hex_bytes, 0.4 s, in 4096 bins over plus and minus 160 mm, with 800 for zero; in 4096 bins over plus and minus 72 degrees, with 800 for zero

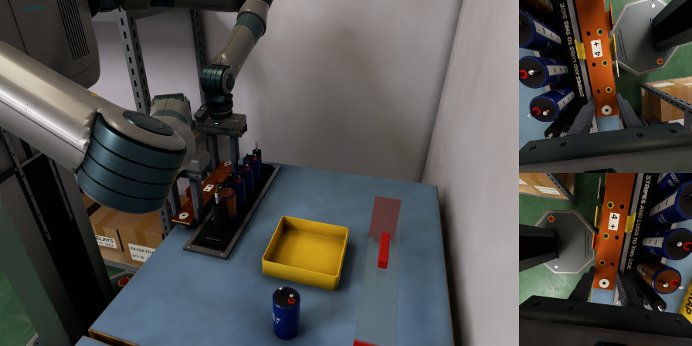R -188 530 702, 0 100 0, 94 0 -33, 48. L -115 531 911, 0 100 0, -94 0 33, 48. Base. Camera 557, -2 52 86, 100 3 0

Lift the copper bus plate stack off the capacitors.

7FD7FF814800800800B4F803803816800800800B4F800800800
